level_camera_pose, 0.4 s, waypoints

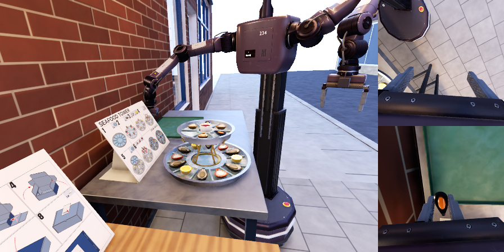R -291 405 1240, -14 99 1, 98 14 -15, 27. L 588 204 749, 0 100 0, 70 0 -72, 110. Base. Camera 482, -2 33 95, 100 5 0
R427601560486599501598514485027 L647551437500600500570500428110 B500500500

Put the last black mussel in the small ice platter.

R458586545486599496594515530022
